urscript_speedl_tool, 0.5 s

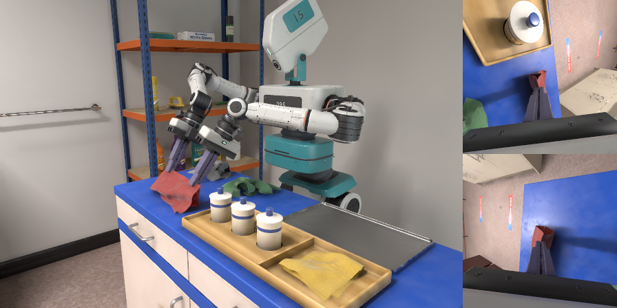R -213 324 1108, -41 87 -28, 71 50 49, 2. L -115 326 968, -53 85 -9, -72 -50 -49, 2. Base. Camera 404, 0 24 97, 100 1 0

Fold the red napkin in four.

speedl(in_tool([0.000, 0.063, 0.014, 0.10, 0.00, 0.00]), a=5) # right
rq_move(255) # right
speedl(in_tool([0.002, -0.060, 0.015, -0.10, -0.01, 0.02]), a=5) # left
rq_move(255) # left
set_base([0.000, 0.000, 0.000])
